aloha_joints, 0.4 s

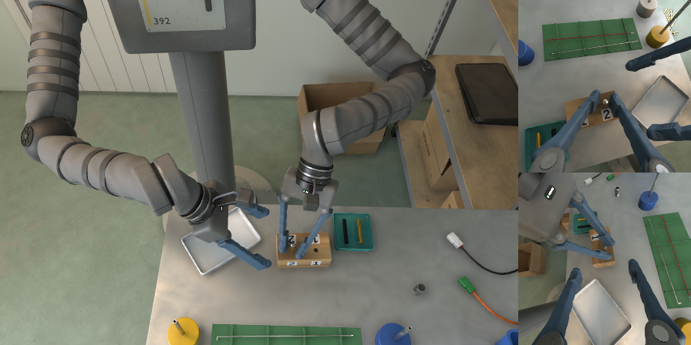R joints 59 8 -56 84 -137 93 -55, 553 142 98, 3 61 -79, 100 -3 1, 95. L joints 42 49 -45 118 -158 94 0, 565 208 66, 49 -22 -84, -41 -91 0, 19. Camera 886 121 819, -56 3 -83, 6 100 0
[0.729, 0.856, -0.783, 2.066, -2.760, 1.640, 0.004, 0.15, 1.026, 0.145, -0.972, 1.466, -2.385, 1.620, -0.968, 0.77]

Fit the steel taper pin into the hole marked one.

[0.738, 0.858, -0.783, 2.069, -2.757, 1.649, 0.003, 0.00, 1.026, 0.145, -0.972, 1.466, -2.385, 1.620, -0.968, 0.77]
